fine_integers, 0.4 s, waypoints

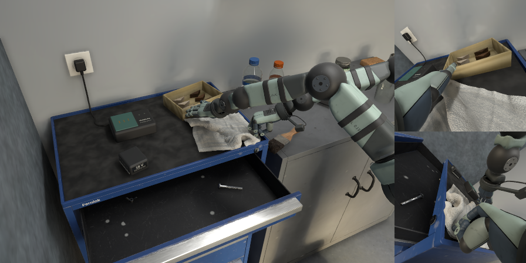R 535 258 134, 15 22 -96, 54 80 27, 0, tips 18 36 68, 15 35 103, 5 36 62, -8 34 56. L 682 346 152, 26 -34 -90, -85 -53 -5, 24, tips 46 -87 63, 22 -118 84, 3 -129 86, -15 -122 81. Camera -87 864 806, 68 -41 -61, -51 -86 0
53479,25770,13373,8973,28996,3947,0,1757,3602,6775,1536,3496,10268,515,3640,6234,-822,3411,5594,68154,34634,15155,25323,-14274,6020,2399,4647,-8704,6252,2225,-11846,8413,339,-12881,8584,-1486,-12163,8134

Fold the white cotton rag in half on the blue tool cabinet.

53452,25792,11702,8934,29089,3710,0,1775,3753,6719,1234,5108,10668,482,3677,6258,-801,3379,5605,69773,35628,14847,25307,-14254,6005,2426,4672,-8708,6282,2255,-12092,8062,352,-12849,8619,-1488,-12251,8043
